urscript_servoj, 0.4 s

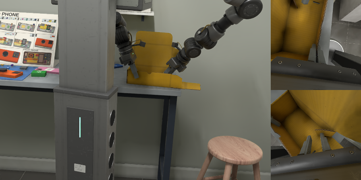R joints 58 53 -119 108 -1 -14 -125, 401 -219 46, 29 57 -77, 89 -46 0, 28. L joints 61 3 -113 100 -41 -35 -94, 317 -84 47, 4 -42 -91, -100 -9 0, 3. Torso joints 884. Base. Camera -1236 -452 495, 92 22 -31, 25 -97 5
servoj([1.0066, 0.9328, -2.0728, 1.8772, -0.0143, -0.2384, -2.1830]) # right
rq_move(191) # right
servoj([1.0604, 0.0489, -1.9778, 1.7494, -0.7154, -0.6155, -1.6386]) # left
rq_move(249) # left
set_torso([0.884])
set_base([0.000, 0.000, 0.0000])

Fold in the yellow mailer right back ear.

servoj([1.0754, 0.9791, -2.0806, 1.8886, -0.0857, -0.1266, -2.2275]) # right
servoj([1.0606, 0.0487, -1.9793, 1.7480, -0.7117, -0.6105, -1.6471]) # left
rq_move(254) # left
set_base([0.000, 0.000, -0.0001])
